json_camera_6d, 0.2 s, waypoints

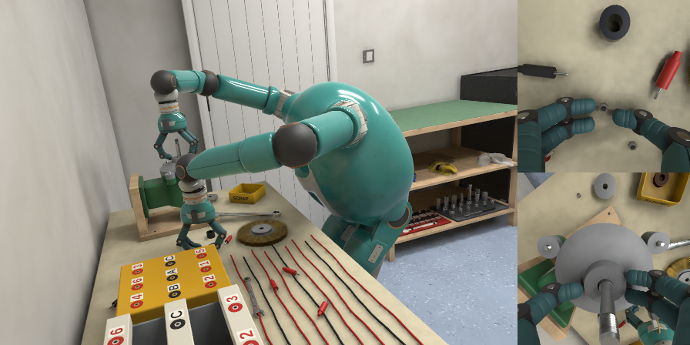R -248 -42 1173, 13 95 29, 97 -6 -24, 45, tips 0 -31 130, 12 31 132, -12 30 131. L -145 211 1011, 11 95 30, 99 -10 -7, 18, tips 0 18 129, 12 -16 130, -12 -17 130. Base. Camera 1282, -12 -95 -29
{"right": {"position": [-0.248, -0.042, 1.173], "rotation": [0.212, -0.317, 0.925, 0.968, -0.060, -0.242], "gripper": 0.045, "thumb": [0.000, -0.031, 0.130], "index": [0.012, 0.031, 0.132], "middle": [-0.012, 0.030, 0.131]}, "left": {"position": [-0.145, 0.211, 1.011], "rotation": [0.039, -0.302, 0.953, 0.993, -0.096, -0.071], "gripper": 0.018, "thumb": [0.000, 0.018, 0.129], "index": [0.012, -0.016, 0.130], "middle": [-0.012, -0.017, 0.130]}, "base": [0.000, 0.000, 0.000]}

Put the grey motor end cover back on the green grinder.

{"right": {"position": [-0.251, -0.065, 1.166], "rotation": [0.212, -0.317, 0.925, 0.968, -0.060, -0.242], "gripper": 0.053, "thumb": [0.000, -0.035, 0.132], "index": [0.012, 0.034, 0.134], "middle": [-0.012, 0.034, 0.133]}, "left": {"position": [-0.145, 0.213, 1.012], "rotation": [0.040, -0.301, 0.953, 0.993, -0.095, -0.072], "gripper": 0.018, "thumb": [0.000, 0.018, 0.130], "index": [0.012, -0.017, 0.131], "middle": [-0.012, -0.017, 0.131]}, "base": [0.000, 0.000, 0.000]}
